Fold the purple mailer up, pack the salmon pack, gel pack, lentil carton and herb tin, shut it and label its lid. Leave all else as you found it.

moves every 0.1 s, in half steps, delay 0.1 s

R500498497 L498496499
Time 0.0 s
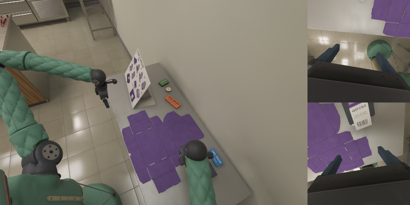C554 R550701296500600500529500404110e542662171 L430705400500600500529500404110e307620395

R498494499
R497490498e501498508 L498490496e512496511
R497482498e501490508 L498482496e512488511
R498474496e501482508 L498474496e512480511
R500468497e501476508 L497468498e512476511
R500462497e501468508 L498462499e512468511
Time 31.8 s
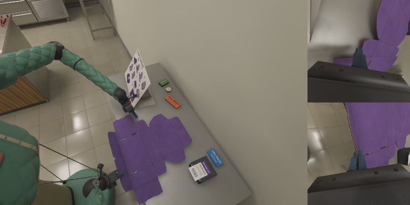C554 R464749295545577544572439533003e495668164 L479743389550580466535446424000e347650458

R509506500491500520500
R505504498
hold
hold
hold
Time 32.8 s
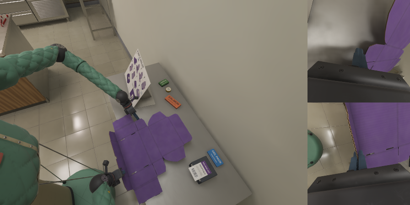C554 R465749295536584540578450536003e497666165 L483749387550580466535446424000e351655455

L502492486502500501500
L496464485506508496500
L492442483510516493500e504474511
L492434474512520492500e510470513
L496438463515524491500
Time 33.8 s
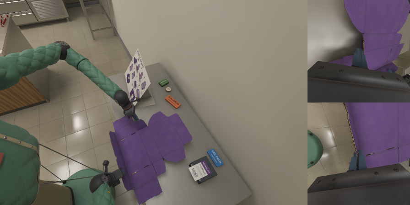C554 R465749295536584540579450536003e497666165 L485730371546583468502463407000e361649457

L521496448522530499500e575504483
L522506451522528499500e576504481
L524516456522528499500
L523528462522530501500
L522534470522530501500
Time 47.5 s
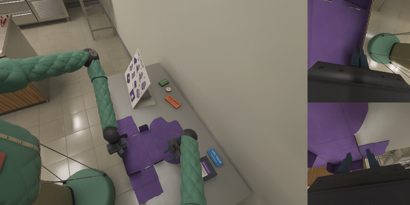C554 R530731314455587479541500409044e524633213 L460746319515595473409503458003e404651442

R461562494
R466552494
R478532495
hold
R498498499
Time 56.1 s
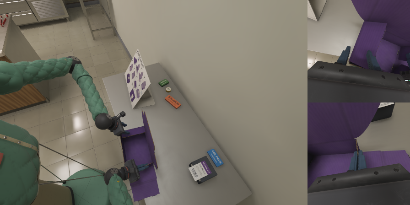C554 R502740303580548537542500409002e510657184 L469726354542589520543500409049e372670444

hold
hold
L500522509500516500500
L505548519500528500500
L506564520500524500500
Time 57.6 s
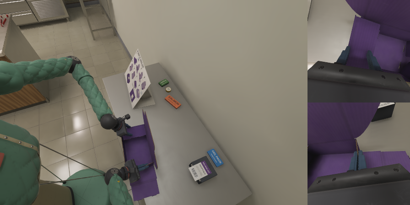C554 R502740303579548538543501410002e510657184 L471734356544589514528501404072e369668446

R501502498 L505488504496506500500
hold
L498498499
hold
hold
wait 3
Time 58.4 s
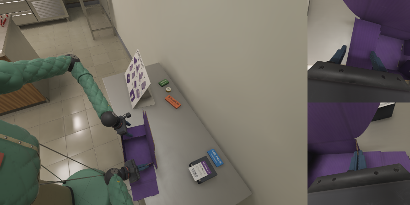C554 R502740303579548537542500409002e510657184 L472732357544589510525499403072e368666447

L499498497
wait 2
L501508498485500495500
L501516498471500492500e460490511
L500522500473500492500
L502528501482500496484
L505534498498500499500
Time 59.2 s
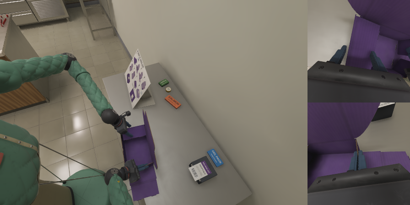C554 R502740303579548537542500409002e510656184 L472737357549587494525480405072e360665449

L508536497512500503478
L507536499518500504500
L505536502520500504500
L502536505520500504500
L501534507518498504476e531514485
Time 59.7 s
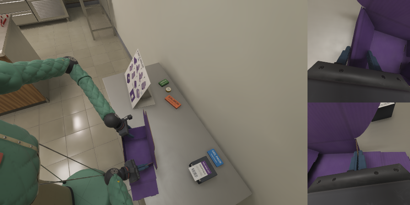C554 R502740303579548537542500409002e510657184 L474745357546589505525492403050e366671445

L498522514e518504495
L495508515504500502500
L496506514501500503490
L497506507500500500490
L498506505502500501490
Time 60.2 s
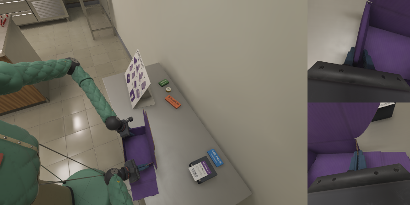C554 R502740303579548538543500410002e510657184 L474748360545589509525497403023e366670445

L496506505504500502490
L497508503504500502490
L497508501504500502490
L497508501505498502491
L498508499503500503492
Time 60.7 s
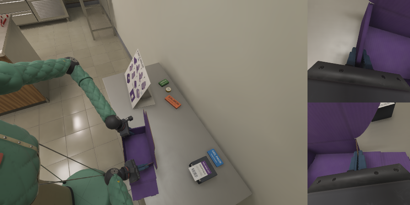C554 R502740303579548537542500409002e510657184 L474748361545589510525498403015e366670445

L499508497501500503493
L500506496502500501495
L500506496500498500495
hold
hold
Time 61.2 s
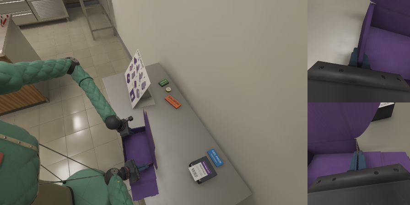C554 R502740303580548537542500409002e510657184 L473749361545589511525500403009e366670445

L501520494
L501532494
L501546494
L500556496
L500556496497498501500
L500544496497498501507
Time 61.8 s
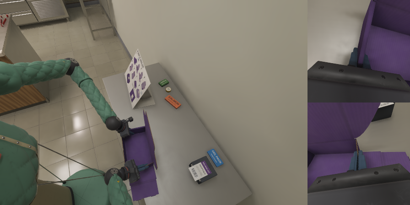C554 R502740303580548537542500409002e510657184 L473751361545589511525500403009e366671444

R500500500500500500500 L502500501500500500500
hold
hold
L497496497
hold
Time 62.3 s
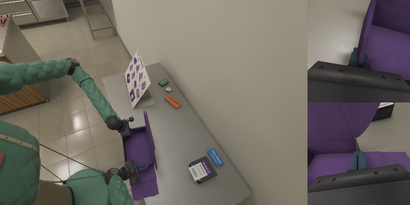C554 R502740303580548537542500409002e510657184 L474751361544589511524500403009e366671445

L497496497501498498490
L499500497
L499502497501500498500
hold
hold
L489504491501494498500
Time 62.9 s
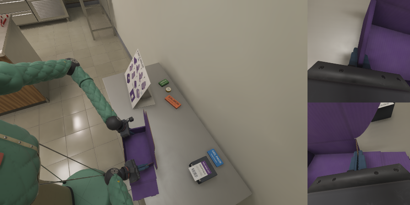C554 R502740303580548537542500409002e510657184 L473751361544589511525500403009e366672444

L476504481501486498500
L468502473501482498500
L468502473501482498500e499526482
L469502471501482498500e502526481
L471504472501484498500e503526479
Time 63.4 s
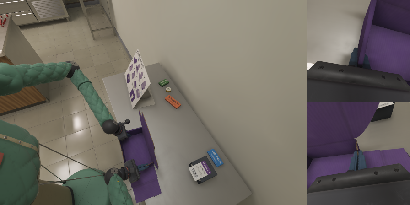C554 R502740303580548537542500409002e510657184 L466751355542589518539500408009e365677441

L481502479501488498500
hold
hold
hold
R498500499500500500530
hold
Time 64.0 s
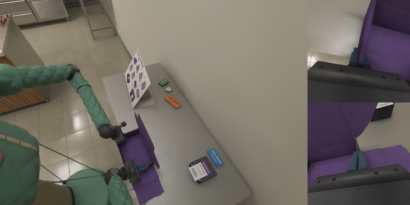C554 R502740303580548537542500409002e510657184 L464751353541589520543500410009e365680439

hold
hold
R498498505
R490498517
R488498523
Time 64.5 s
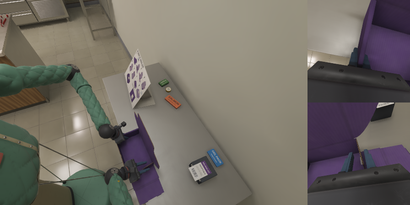C554 R501740305580548537542500409032e510658186 L464751353541589520543500410009e365680439

R491498516
R483490499e503500508
R451470478e499500493
R422452464e493504482
R411446459e490508483
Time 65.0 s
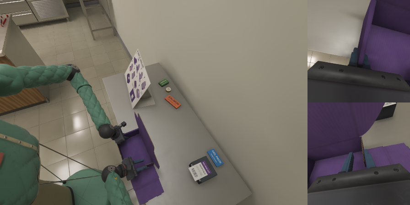C554 R493736304580548537542500409032e509659185 L464751353541589520543500410009e365680439

R422450448499500502518e491498472
R454466425498500505500e489478441 L498504499
R478482405496500509500e485458410
R492494394494500513500e479446394
R493510396494500515500e473448397
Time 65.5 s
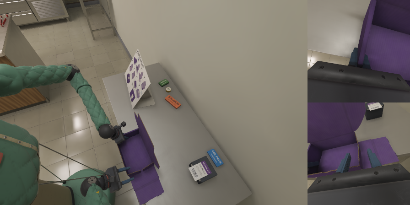C554 R479727285577554536542500409050e505652167 L464751353541589520543500410009e365680439

R484538408494500515500e459476410
R478564425494500515500e450502421
R480584441492500514500
R488592464493500512500
R500600485494500513500e501520513
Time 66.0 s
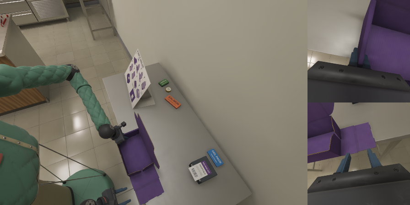C554 R476743263569565532542500409050e495653149 L464751353541589520543500410009e365680439

R505586498494498513500e508516526
R504544502
hold
hold
hold
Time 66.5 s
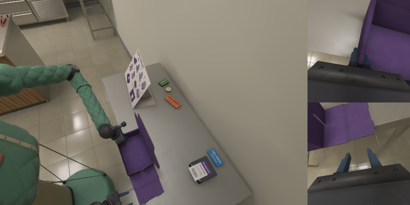C554 R477758262564571530543500410050e495655152 L464751353541589520543500410009e365680439

R523510512
R547522523e516500522
R554526526e520498529 L493504497
R552518525e517496525 L487504494
R530476516e513482506 L487504494
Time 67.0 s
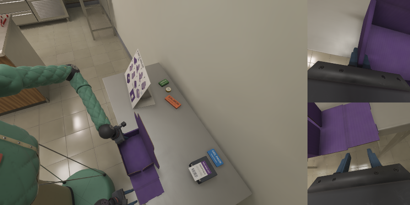C554 R487763267564571530543500410050e498655157 L463751352541589520544500410009e364680439

R506434511e511470494
R493420521e514472502
R488420536e519480513
R488422543e521484522
R489418541e523482523
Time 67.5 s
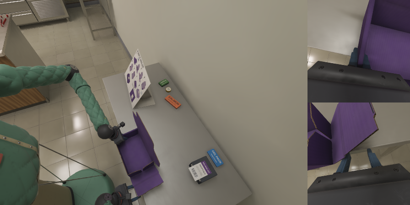C554 R487744274564571530543500410050e502649158 L462751352541589519545498411009e363680439

R497416536501502503500e523472517
R502418529498500505500e521466512
R509418528496500509500e524456515
R515428535494500513500e530454522
R522448549492500518500e534460541
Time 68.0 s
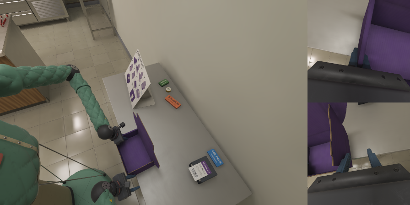C554 R489725282560575528543500410050e508639161 L462751351541589520544500410009e364680439

R525470563490500524512e539468561
R515502570489500526500e538486578
R506532566490500524500
R504556550499500517496
R505572533510500513488e496536520
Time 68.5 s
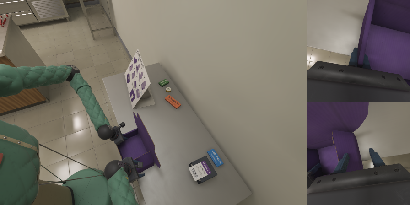C554 R493725298542588521543501410062e515638177 L462751352540589521545500411009e364681438

R508578517509500508500e492536509
R511574509e493536516
R512574507495502496500e498538539
R510568507486502492476
R511544496487500494500
